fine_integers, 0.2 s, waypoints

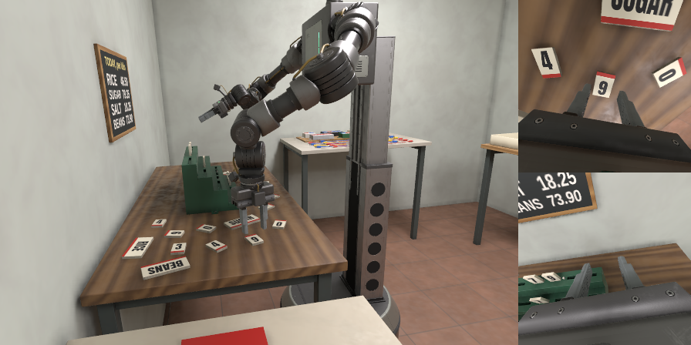R 596 -189 300, 88 5 -47, 9 -99 6, 48. L 441 467 44, -1 0 -100, -94 -34 0, 48. Base. Camera 520 1291 419, -11 -96 -25, -99 13 -4
59628,-18947,29985,26809,1632,16158,4764,44092,46706,4428,-25732,18019,105,4774,0,0,0

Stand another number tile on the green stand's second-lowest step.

59608,-18962,29994,26806,1630,16165,4763,44153,46634,3684,-25725,17970,45,4774,1,0,0
